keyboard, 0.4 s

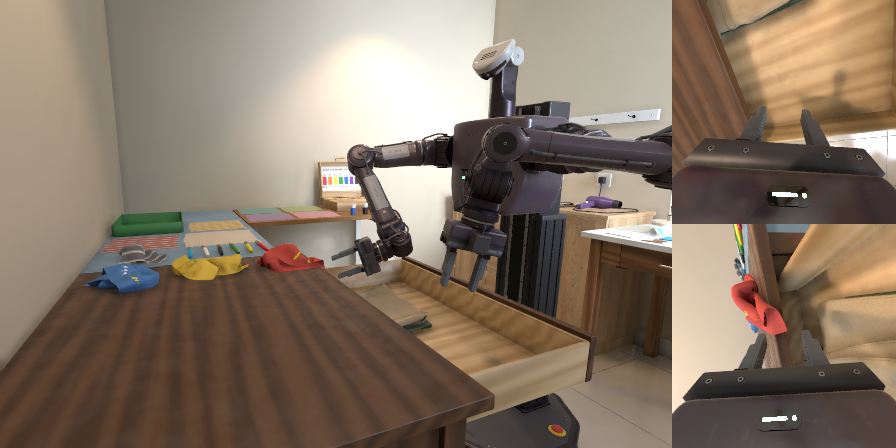R 8 331 1127, -94 33 -8, 33 94 3, 50. L 250 247 730, -21 98 6, 98 21 4, 49. Base. Camera 451, 0 17 99, 100 0 0

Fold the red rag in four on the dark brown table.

R> a18 f2 s1 e1 j1
